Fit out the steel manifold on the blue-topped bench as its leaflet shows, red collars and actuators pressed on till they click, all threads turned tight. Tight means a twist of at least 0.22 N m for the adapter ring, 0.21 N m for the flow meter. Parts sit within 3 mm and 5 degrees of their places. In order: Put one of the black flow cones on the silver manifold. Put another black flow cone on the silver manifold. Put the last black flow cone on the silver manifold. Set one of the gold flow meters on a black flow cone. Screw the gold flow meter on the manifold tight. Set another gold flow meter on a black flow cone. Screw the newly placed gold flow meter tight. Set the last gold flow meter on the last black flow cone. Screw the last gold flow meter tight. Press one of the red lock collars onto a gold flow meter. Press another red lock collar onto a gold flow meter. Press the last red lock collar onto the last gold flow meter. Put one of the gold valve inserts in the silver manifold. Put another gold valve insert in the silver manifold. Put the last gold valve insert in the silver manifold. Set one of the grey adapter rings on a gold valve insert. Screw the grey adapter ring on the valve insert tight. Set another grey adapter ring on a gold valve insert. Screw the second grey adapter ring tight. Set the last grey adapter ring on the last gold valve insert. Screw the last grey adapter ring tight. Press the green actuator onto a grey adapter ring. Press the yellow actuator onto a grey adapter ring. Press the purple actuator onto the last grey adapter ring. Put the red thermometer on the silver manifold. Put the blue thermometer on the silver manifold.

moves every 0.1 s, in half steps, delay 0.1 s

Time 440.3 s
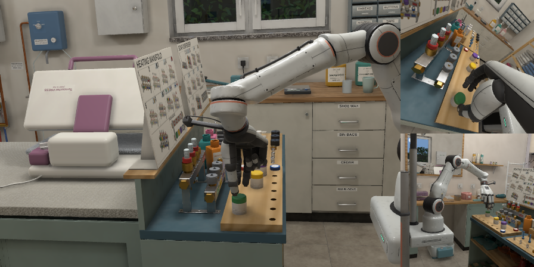C514 R524615560501600501532499595050t521531676i533602678m509602678r486557593l469555584e613522555

R503504503
hold
hold
R501508503
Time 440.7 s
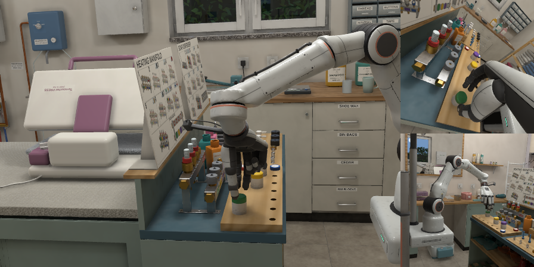C514 R524617560501600500533499594050t521531676i533602678m509602678r486557593l469555584e612523555

R501520503
R504524502
R504520502499500502500
R504518502
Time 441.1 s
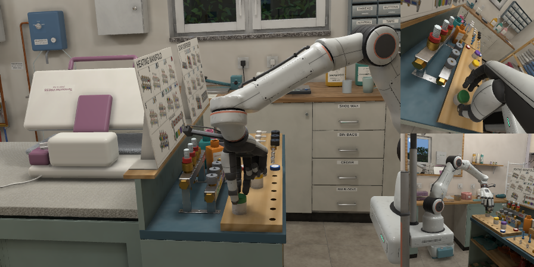C514 R524622560500600500533500594050t521531676i533602678m509602678r486557593l469555584e611523555

R501516503
R502508501
hold
R504498502
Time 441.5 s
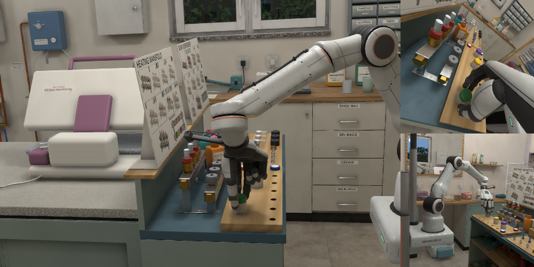C514 R523624560500600500533500594050t521531676i533602678m509602678r486557593l469555584e610524555

hold
Rt500502500i500498500m500497500
R502498501500502500500t500508500i500492500m500491500
Rt500503500i500499500m500498500
R501498503500502500500t501512498i499494499m499494498r500500498l501501498
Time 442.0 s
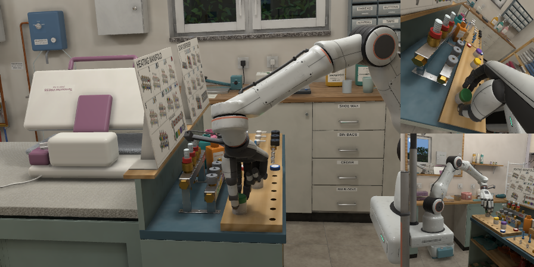C514 R524624560500600500534500594041t521535677i534597678m509597678r486557593l469555584e610524555

Rt502523494i499489497m499489496r500500496l501501496
R502498501500502500500t503531491i498484496m499484495r500500496
R502498501500504500500r500500496l501501496
Rt502528491i498485496m500486495r500500496l501501497
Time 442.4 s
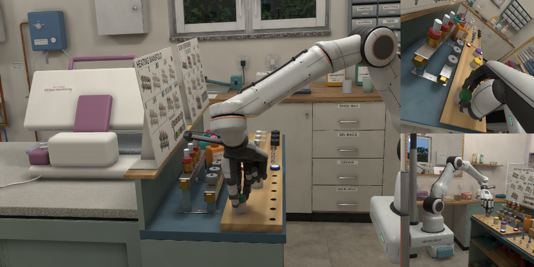C514 R523624560500600500535500594033t522541676i533595677m509595677r486557590l470556580e609524554

Rm500486495r500500496l501501497
R504498502499502502500r499501496l500501497
Rr499501496l500501497
R503496503
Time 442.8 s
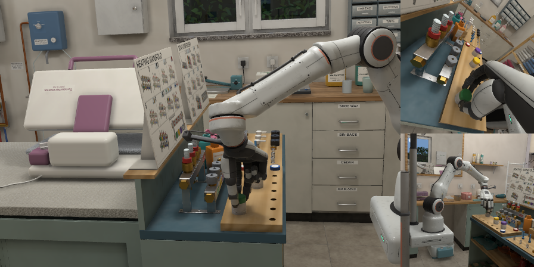C514 R523624560500600500537500593032t522541676i533594677m509595677r486558585l470558576e609524555

R501492503t501527492i499486497r500501496l500501497
R502476501
R501458503
R495442511500498500500t501525492i498488496m499487495r499502499l500501499
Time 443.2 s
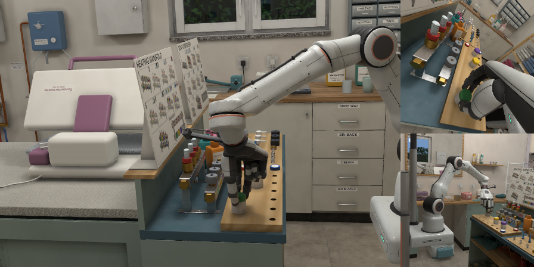C514 R523622560500600500537500593032t522541676i534594678m509595677r486558581l469559573e610524555

R485434524500494500500t502524493i498489497m499488496
R470436546500488500500t502522493
R456442564500484500500m500489496r500502499
R450446572500482500500t501522494
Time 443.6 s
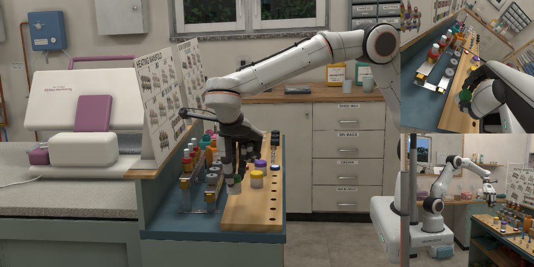C514 R519609565500600500532500595033t522541676i534594678m509595677r485560580l469560572e612522557

R450446572500482500500
R457458562502484501500
R466476549501488503500
R482502527501494503500
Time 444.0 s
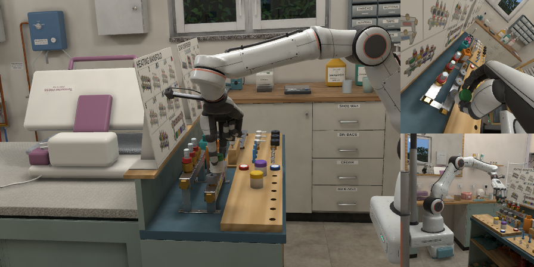C514 R508598580501600499519500598033t522541676i534594678m509595677r486561579l469560572e608524561

R495520511
R500518500
hold
R503498499
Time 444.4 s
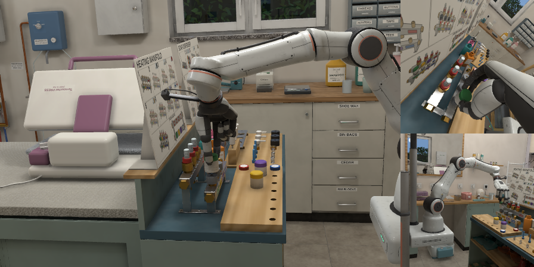C514 R505601583501600500517500599033t522541676i534594678m509595677r486561579l469560572e607525562

Ri498489497
Rt502526492i498487496m499487495
R502502501502500501500t502529491i498486496m499486495
R502508501t502531490i498484496m499484495
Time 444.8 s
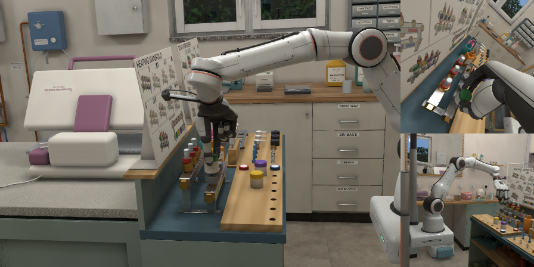C514 R505601583500600500517500599033t522541676i533594678m509595677r486561579l469560572e607525562

R502510501
R504508502m500484494
R504508502
R504508502
